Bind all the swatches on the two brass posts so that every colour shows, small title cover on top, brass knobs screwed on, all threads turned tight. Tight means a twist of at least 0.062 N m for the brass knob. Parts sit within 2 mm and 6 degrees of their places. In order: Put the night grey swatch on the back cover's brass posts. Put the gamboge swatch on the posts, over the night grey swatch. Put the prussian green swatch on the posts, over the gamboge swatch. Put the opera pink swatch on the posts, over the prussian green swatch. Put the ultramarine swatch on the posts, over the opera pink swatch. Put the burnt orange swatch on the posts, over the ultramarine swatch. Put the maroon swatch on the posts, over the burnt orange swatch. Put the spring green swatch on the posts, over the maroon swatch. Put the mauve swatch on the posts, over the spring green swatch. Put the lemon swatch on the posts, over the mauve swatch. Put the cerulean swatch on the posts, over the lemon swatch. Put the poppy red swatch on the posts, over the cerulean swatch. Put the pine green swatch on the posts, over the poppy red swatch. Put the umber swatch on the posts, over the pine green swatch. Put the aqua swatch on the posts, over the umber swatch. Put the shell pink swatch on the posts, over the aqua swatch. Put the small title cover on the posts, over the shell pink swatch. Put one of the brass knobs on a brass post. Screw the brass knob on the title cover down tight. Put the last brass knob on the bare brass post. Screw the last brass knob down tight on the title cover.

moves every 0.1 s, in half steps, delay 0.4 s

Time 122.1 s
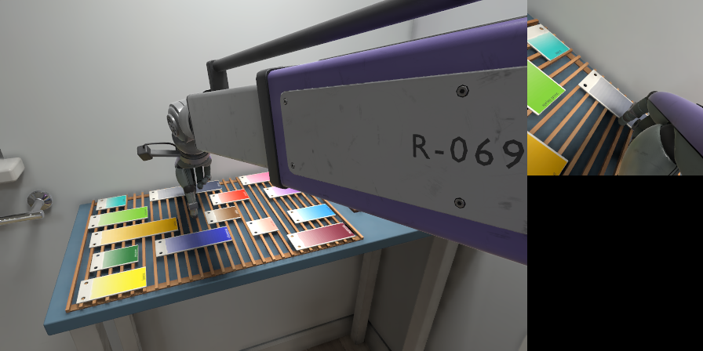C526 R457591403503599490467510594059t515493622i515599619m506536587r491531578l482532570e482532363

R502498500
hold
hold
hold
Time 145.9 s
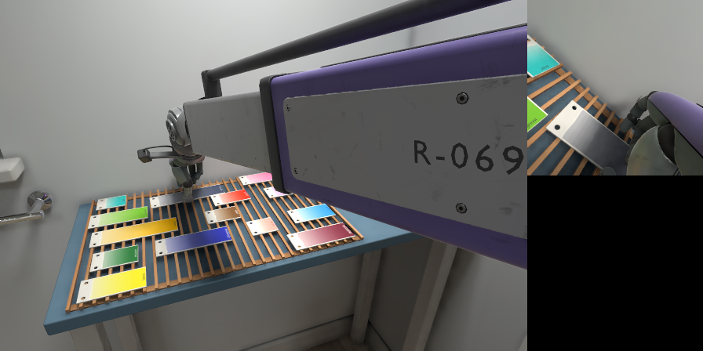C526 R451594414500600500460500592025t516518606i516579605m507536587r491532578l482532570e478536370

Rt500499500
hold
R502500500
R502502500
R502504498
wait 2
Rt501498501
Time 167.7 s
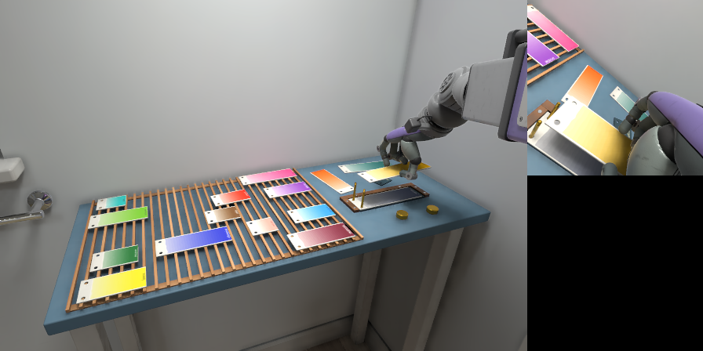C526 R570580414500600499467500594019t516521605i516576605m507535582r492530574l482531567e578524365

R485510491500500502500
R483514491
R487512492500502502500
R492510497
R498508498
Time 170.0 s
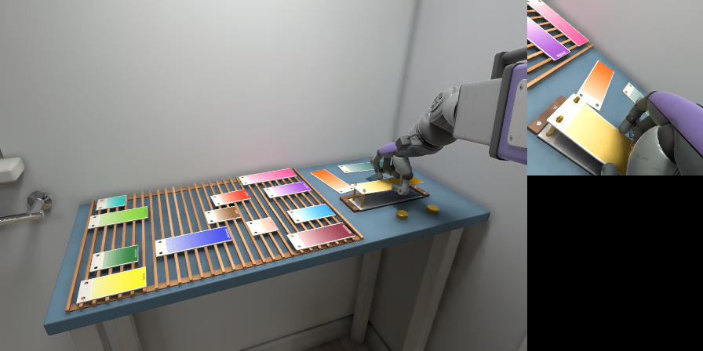C526 R567588412499600499468500595019t516521605i516576605m507535582r492530574l482531567e576531363

R500510498
R500510500
R500510500
R500510498
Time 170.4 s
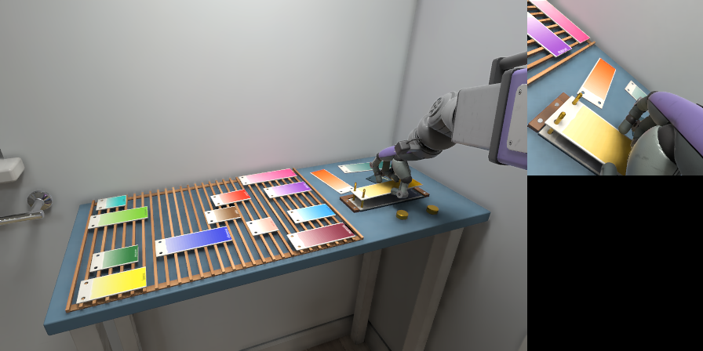C526 R567590412499600499468500595018t517521605i516576605m507535582r492530574l482531567e576533364

R500510498
R500510498
R500508500
R500508500t499500499i500499500
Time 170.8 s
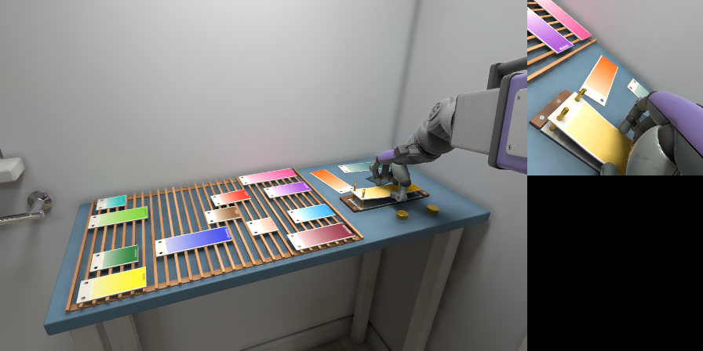C526 R567592412499600499468500595018t517521605i516576605m507535582r492530574l482531567e576535364

R500510500m500502505r499501504l500501504
R500510498m500502504
Rt500501500i500498500m500501502r500501501l500501502
Rm500500501r500501501l500501502
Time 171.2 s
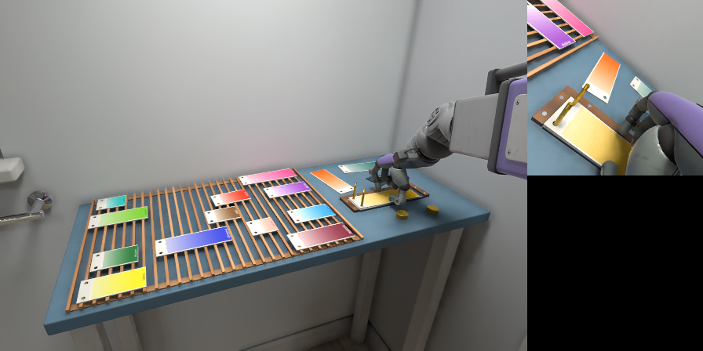C526 R567594412499600499468500595016t517523605i517575605m507535582r492530574l482531567e576536364

Rm500499500r500500499l501500500
Rt500501500m500499498r500499498l501500499
Rm500499497r500499496l501499498
Rt500499500m499501501r500500501l500500501
Rt500496501i500503501
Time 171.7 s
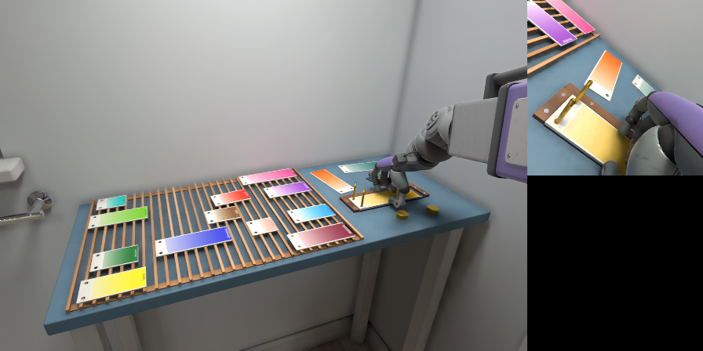C526 R567596412499600499468500595015t517524604i517573605m507536586r491532578l482532570e576538364

Rt499493502i499507500
Ri499509500
Ri499508500
Ri499502500
Ri500499500
Ri500498500
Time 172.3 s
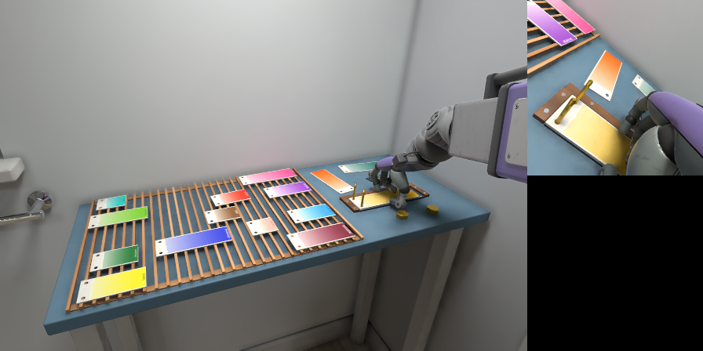C526 R567596412499600499468500595022t516519606i517577605m506536586r492531578l482532570e576538364

Ri500498500
hold
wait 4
R502498498
hold
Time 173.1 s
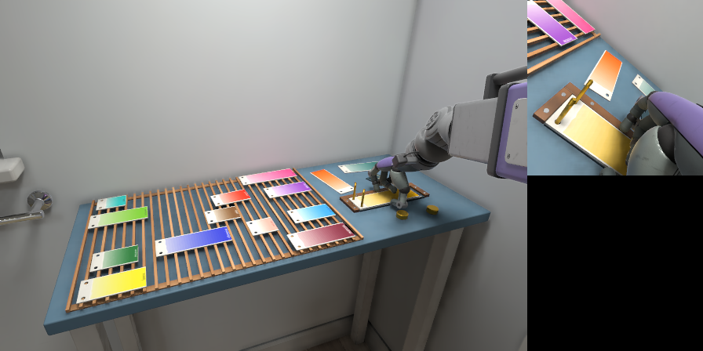C526 R567596412499600499468500595025t516517606i516579605m506536586r491531579l482532570e576538364

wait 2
R501486506
R501474516
R503468543500504500500
R504470572
R504478598502506500500
R506486609502508498500
R505494614502508498500
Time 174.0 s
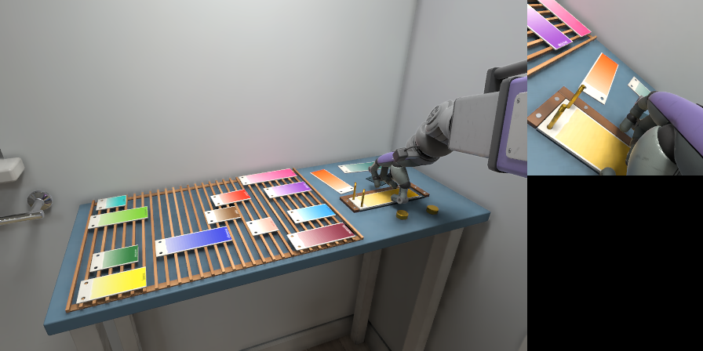C526 R567592415499600499468500595025t516517606i516579605m506536586r491531579l482532570e576535367

R508498613500508498500
R507504607502508498500
R505510592502506498500
R503518565502504500500
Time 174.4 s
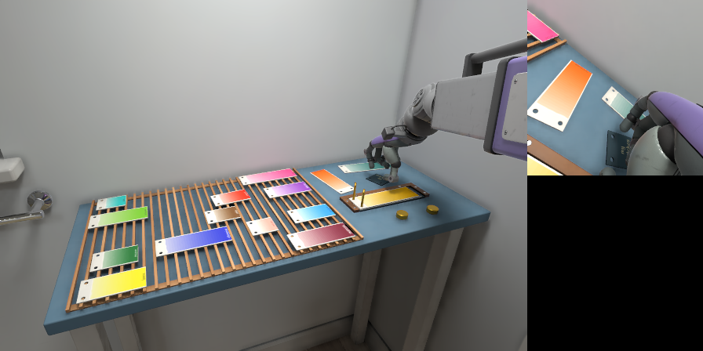C526 R568590436499600499473500596025t516517606i516579605m506536586r491531579l482532570e576533386

R502522539
R501516516502502500500
hold
hold
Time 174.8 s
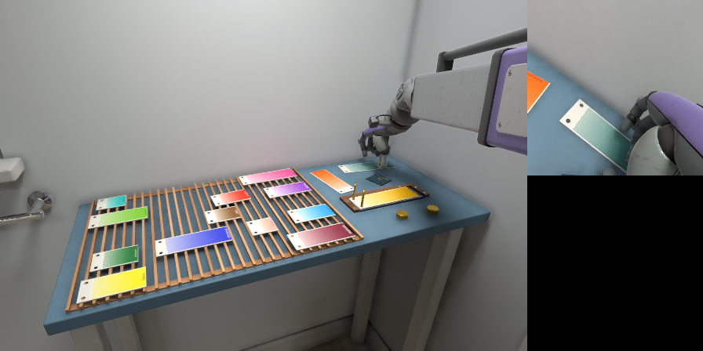C526 R569592454500600499477501597025t516517606i516579605m506536586r491531579l482532570e576535404

hold
hold
R500506502
R499516504
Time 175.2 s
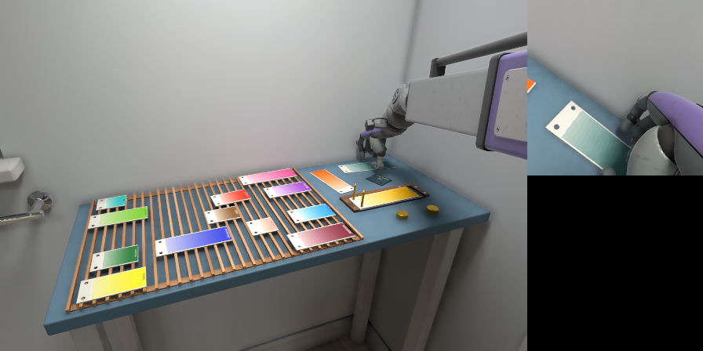C526 R570594457500600500478500597025t516517606i516579605m506536586r491531579l482532570e576538406

R499522504
R500520502
hold
R500504498
hold
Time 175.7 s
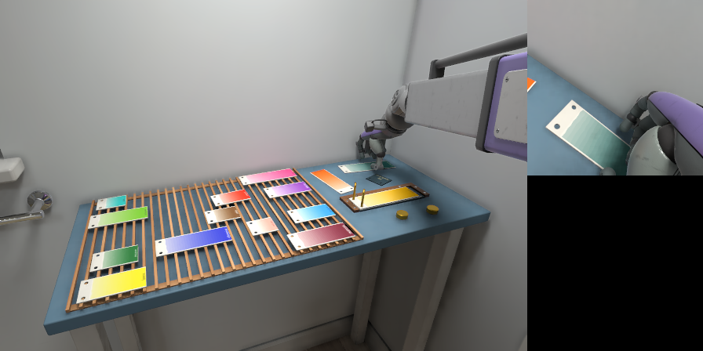C526 R569596457500600500478500597025t516517606i516579605m506536586r491531579l482532570e576540407

Rt501500500
hold
Rt501503499i500496500
Rt501504498i501495500
Rt501504498i501495500
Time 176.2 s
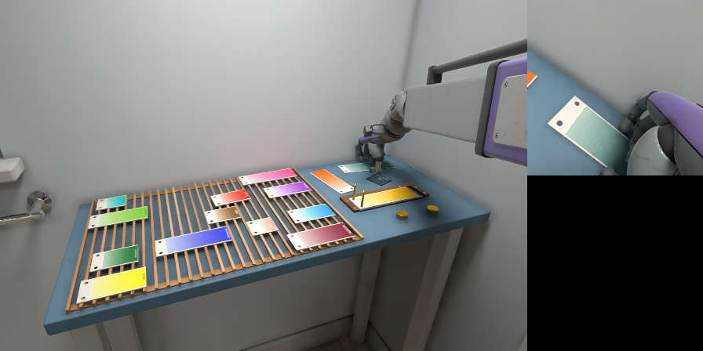C526 R569598457500600500478500597024t516518606i516579605m506536586r491531579l482532570e576541407

Rt501503499i501495500
Rt500501500i500499500r500500499
Rm501499498r500500497l501500499
Rm501499497r500499497l501500498
Rt500502500i500498500r500499496l501500498
Rm500499498l501500498
